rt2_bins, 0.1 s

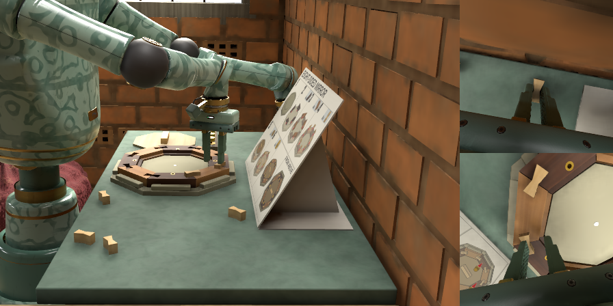R 443 22 878, 0 0 -100, -97 25 0, 26. L 663 266 845, 32 4 -95, 11 -99 -1, 14. Base. Camera 611 -1245 1284, -10 95 -29, 99 11 2

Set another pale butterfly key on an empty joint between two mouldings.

0 128 128 128 128 128 128 193 128 128 128 128 128 128 255 128 128 128
